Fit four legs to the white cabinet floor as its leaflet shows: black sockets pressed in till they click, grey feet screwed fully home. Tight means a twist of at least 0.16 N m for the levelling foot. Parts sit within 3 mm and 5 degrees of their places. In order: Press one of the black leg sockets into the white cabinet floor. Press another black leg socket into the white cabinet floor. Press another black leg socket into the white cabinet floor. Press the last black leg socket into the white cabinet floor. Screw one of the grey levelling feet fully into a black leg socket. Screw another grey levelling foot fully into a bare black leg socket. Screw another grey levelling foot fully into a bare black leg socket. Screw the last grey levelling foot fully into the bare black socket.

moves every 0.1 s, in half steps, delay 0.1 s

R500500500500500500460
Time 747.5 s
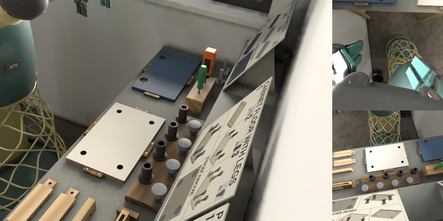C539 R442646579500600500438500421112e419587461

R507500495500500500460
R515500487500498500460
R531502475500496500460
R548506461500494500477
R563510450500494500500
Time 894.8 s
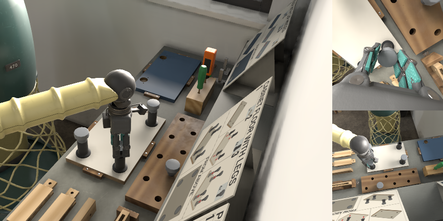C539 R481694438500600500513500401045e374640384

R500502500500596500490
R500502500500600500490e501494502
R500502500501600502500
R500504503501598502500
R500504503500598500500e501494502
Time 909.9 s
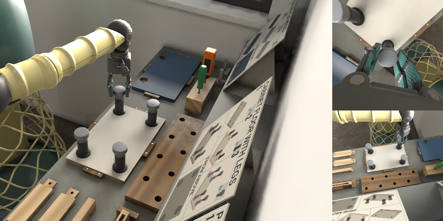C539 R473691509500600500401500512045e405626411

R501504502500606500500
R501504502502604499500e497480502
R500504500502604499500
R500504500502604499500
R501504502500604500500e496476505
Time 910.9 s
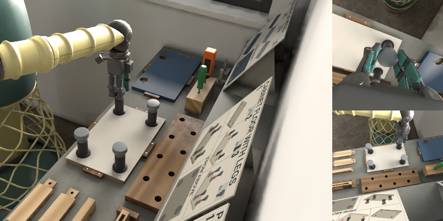C539 R473692509500600500552500586045e403611415

R501504502502604499500
R500504503502604499500
R500504503502588499500e495472511
R500504503500546500500
hold
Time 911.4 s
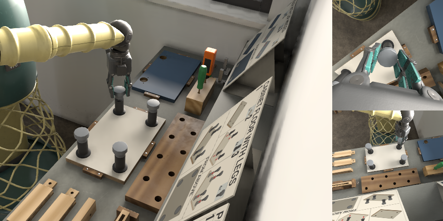C539 R473692509500600500597500523045e402603418

hold
R500500500500500500500
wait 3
R501500502500498500512
R501502502500488500500
R498502501499472498500
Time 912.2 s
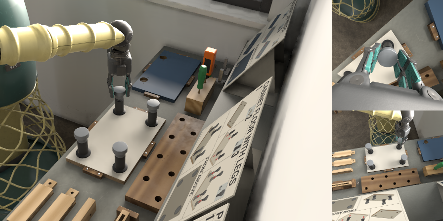C539 R474692509500600500597500524054e402603418

R498500501500440497500
R500500500500410500500
R502500499500398500500e507542485
R501500502500398500500
R500500500500400500500
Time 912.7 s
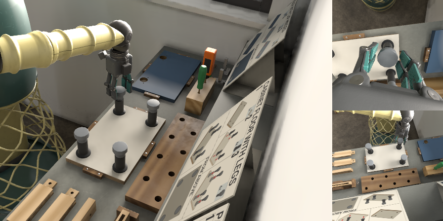C539 R474692509500600500558500582057e403611415

R498500501500398500500
R500500500500400500500e506534491
R500500500500400500500
R500500500499398498500
R500500500499398498500e505532494
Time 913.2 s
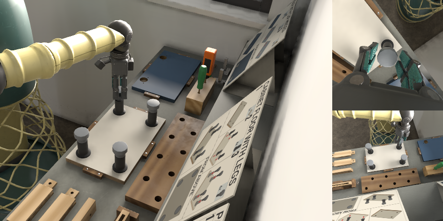C539 R473692509500600501466500594057e404619412

R500500500498398501500
R500502500498400501500
R501500502500400500500
R498500501500398500500e504528495
R500500500500400500500
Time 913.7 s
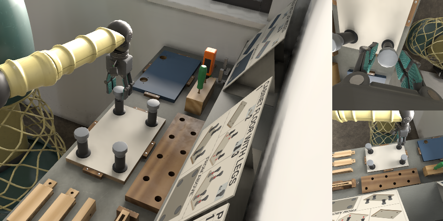C539 R474692509500600500403500526057e405627411

R500500500500398500500
R500500500499398498500
R500500500499398498500e503524498
R500500500500400500500
R500500500498400501500
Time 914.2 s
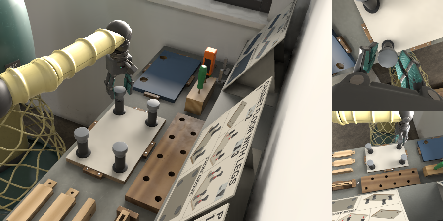C539 R473692509501600500424501435057e406633410

R500500503498398501500e506520501
R500500503500398500500
R500500500500400500500
R500500500499400498500
R501500502499402498500e503518500
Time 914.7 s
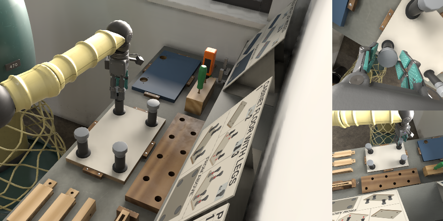C539 R473692509500600500510500400057e407637410

R500500500500424500500
R500500500500452500460
R500500500500484500460
R498502501498516501460
R500502500500554500490
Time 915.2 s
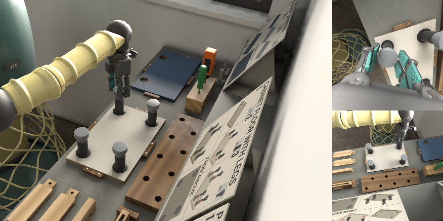C539 R474692509500600500553500415045e407638410

R500502500500584500490e498490501
R500502500500598500490
R500502500500600500500e498486501
R498502501500602500500
R498502501500600500500e498486501
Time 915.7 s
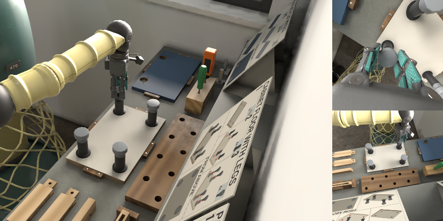C539 R474692509500600500475500403045e406634410

R498502501501598502500
R500502500501600502500
R500502503500598500500e498484501
R500502503500598500500
R501504502502600499500
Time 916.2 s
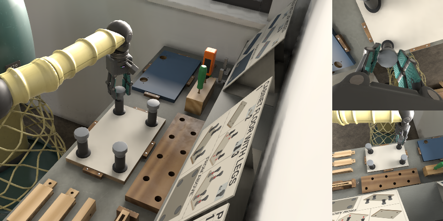C539 R473692509500600499407500464045e406629411

R501504502502600499500e497486500
R501504502502602499500
R501504502502604499500
R501504502502606499500e496484501
R501504502502604499500
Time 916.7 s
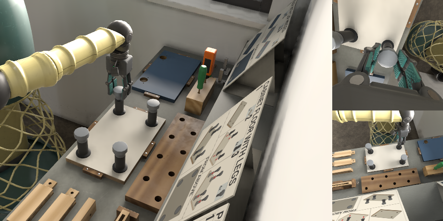C539 R473692509500600500418500557045e405623411

R501504502502604499500
R501504502500604500500
R501504502500604500500e496476505
R500504500502604499500
R500504500502604499500
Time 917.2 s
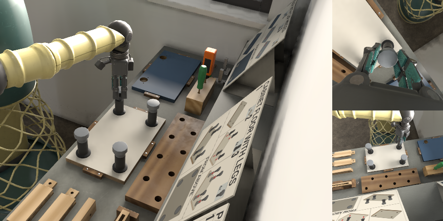C539 R473692509500600500502500600045e404616413

R501504502500606500500e496472508
R501504502500604500500
R501504502502604499500
R500504500502604499500
R501504502500590500500e497476510
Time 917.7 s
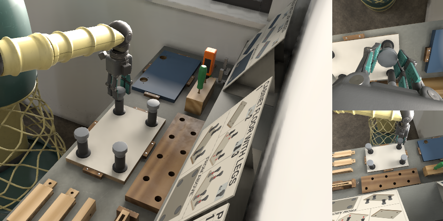C539 R473692509500600500585500552045e403606417

R501504502500550500500
R500504500
R500504500502502499500
hold
hold
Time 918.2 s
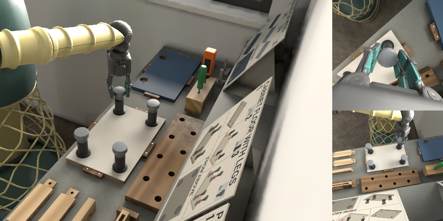C539 R473692509500600500598500522045e403605417

R500500500500500500500
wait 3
R500500500500486500512
R500502500500470500500
R500502500500442500500
R500500500500414500500
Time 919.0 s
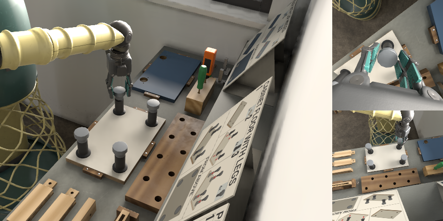C539 R473692509500600500593500537057e403607416

R501500502500400500500e506540484
R501500502500398500500
R500500500500400500500
R500500500500400500500
R498500501500398500500e504532492
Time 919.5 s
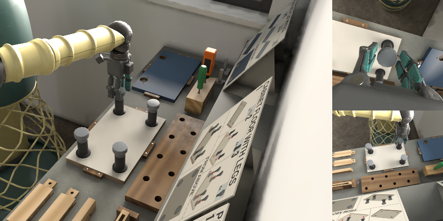C539 R474692509500600500525500597057e404616413

R500500500500398500500
R500500500500398500500e504532492
R500498500500400500500
R500502500497400500500
R501500502499400498500e505528497
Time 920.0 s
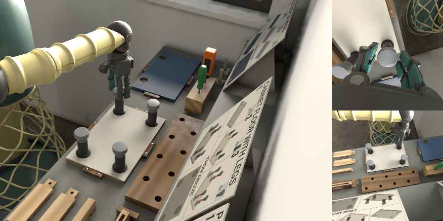C539 R473692509500600500435500576057e405623411

R501500502500398500500
R499502498500398500500
R500500500500398500500
R498498501498400501500e504520499
R500500500498400501500
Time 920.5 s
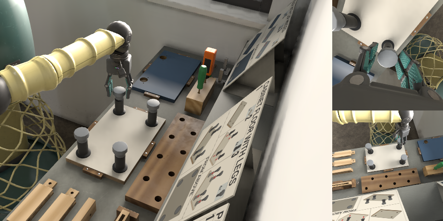C539 R473692509500600500401500489057e406630410

R501500502500398500500
R500500500499398498500e503524498
R498500501499400498500
R500502500500398500500
R500500500500400500500
